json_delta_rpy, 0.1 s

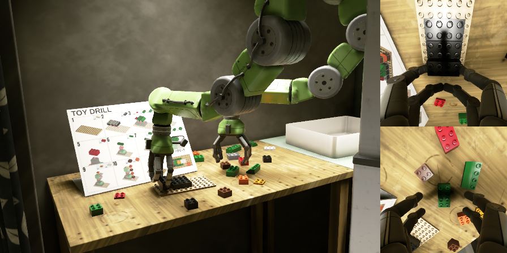R 400 -129 58, 0 0 -100, -96 -27 0, 80, tips 19 -48 146, 18 48 147, -18 48 147, -18 -48 147. L 513 138 40, 5 10 -99, -86 51 1, 57, tips 18 36 146, 18 -37 146, -18 -6 139, -18 6 139. Base. Camera -233 901 427, 61 -77 -20, -79 -62 -4

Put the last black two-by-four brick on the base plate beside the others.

{"right": {"grip": 0.59, "thumb": {"thumb_x": -0.2, "thumb_y": 5.3, "thumb_z": 0.0}, "index": {"index_x": 0.0, "index_y": -4.6, "index_z": 0.0}, "middle": {"middle_x": 0.0, "middle_y": -5.6, "middle_z": 0.1}, "ring": {"ring_x": 0.0, "ring_y": 6.3, "ring_z": 0.0}}, "left": {"position": {"x": 0.0, "y": -0.1, "z": -0.7}, "rotation": {"roll": 0.0, "pitch": -0.4, "yaw": 0.0}, "grip": 0.33}}
